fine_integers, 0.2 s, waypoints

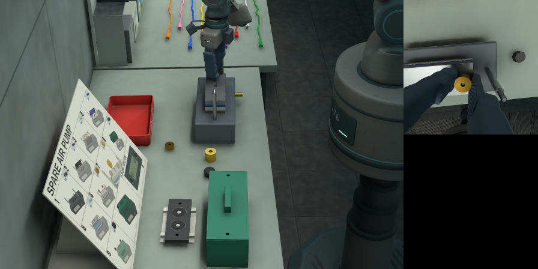R 455 -218 131, 0 0 -100, -66 -75 0, 23. Camera 965 1348 1146, -22 -77 -60, -95 30 -2
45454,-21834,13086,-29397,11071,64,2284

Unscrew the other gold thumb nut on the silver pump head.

45425,-21808,13146,-29378,11107,85,2897
